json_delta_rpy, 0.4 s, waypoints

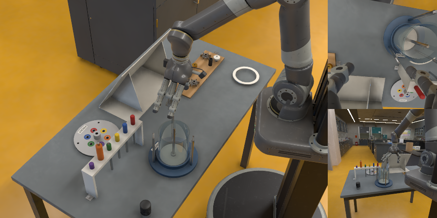R 469 5 233, 2 6 -100, 29 95 6, 110, tips 0 -72 176, 30 125 157, 0 61 178, -30 125 157. Base. Camera 291 1197 1431, 13 -67 -73, -98 -19 0

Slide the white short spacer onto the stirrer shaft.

{"arm": {"position": {"x": 7.1, "y": -117.8, "z": -29.2}, "rotation": {"roll": -0.5, "pitch": -0.2, "yaw": -6.0}, "grip": 0.52, "thumb": {"thumb_x": 0.0, "thumb_y": 13.6, "thumb_z": -0.5}, "index": {"index_x": 0.0, "index_y": 0.0, "index_z": 0.2}, "middle": {"middle_x": 0.0, "middle_y": -19.1, "middle_z": 0.0}, "ring": {"ring_x": 0.0, "ring_y": -0.1, "ring_z": 0.1}}}
